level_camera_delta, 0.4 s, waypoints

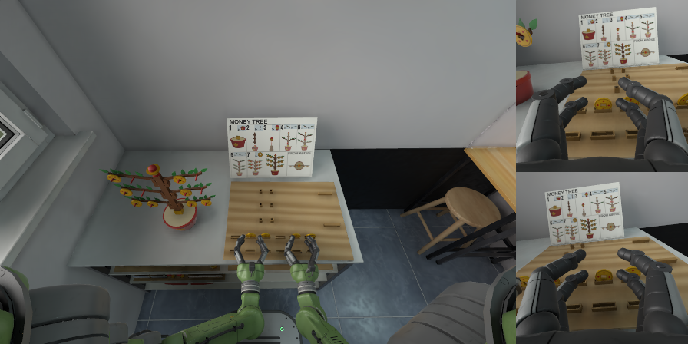R 159 803 292, -1 9 100, 100 8 0, 45, tips 18 -30 146, 18 31 147, -18 31 147, -18 -30 147. L -27 802 293, -1 9 100, 99 10 0, 45, tips 18 31 147, 18 -30 147, -18 -30 147, -18 31 147. Base. Head 0 52. Camera 891, 0 79 61, 100 0 0

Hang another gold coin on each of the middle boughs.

R499539539500500505500t500500500i500500500m500500500r500500500 L499540539500500500501t500500500i500500500m500500500r500500500 B500500500
